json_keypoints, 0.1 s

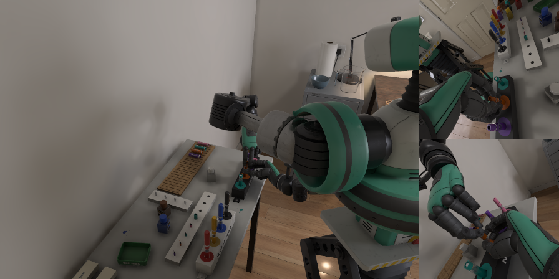R 457 200 73, 44 87 -21, 89 -45 1, 7, tips 16 36 124, 24 58 125, 4 58 125, -11 43 56, -22 42 51. L 463 202 111, -1 0 -100, 99 -15 -1, 5, tips 14 -37 124, 24 -58 126, 5 -57 125, -10 -43 56, -22 -42 50. Base. Camera -469 573 840, 82 -20 -54, -24 -97 0
{"right": {"points": [404.3, 95.7, 98.7, 445.3, 206.4, 73.2, 469.6, 194.1, 73.5], "thumb": [15.8, 35.9, 123.9], "index": [24.0, 58.5, 124.8], "middle": [4.4, 57.8, 124.6], "ring": [-10.5, 43.1, 55.5], "little": [-22.0, 41.5, 50.8]}, "left": {"points": [464.5, 202.8, 231.3, 475.9, 200.3, 111.2, 450.7, 204.2, 111.4], "thumb": [13.8, -36.9, 124.3], "index": [24.2, -58.1, 125.7], "middle": [5.4, -56.6, 124.8], "ring": [-9.9, -42.9, 56.0], "little": [-21.9, -41.9, 50.5]}, "base": [0.0, 0.0, 0.000]}

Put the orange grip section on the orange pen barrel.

{"right": {"points": [403.6, 96.2, 98.6, 447.6, 205.4, 73.1, 465.4, 196.4, 73.3], "thumb": [18.8, 61.9, 112.9], "index": [21.7, 46.8, 120.3], "middle": [4.9, 43.7, 117.6], "ring": [-10.8, 43.5, 55.3], "little": [-21.6, 41.5, 50.8]}, "left": {"points": [464.6, 203.1, 230.9, 479.4, 203.4, 110.8, 447.6, 201.1, 111.1], "thumb": [13.8, -32.9, 124.3], "index": [24.2, -62.1, 125.7], "middle": [5.4, -61.6, 124.8], "ring": [-10.1, -42.8, 55.9], "little": [-21.6, -41.9, 50.4]}, "base": [-0.1, 0.1, 0.000]}
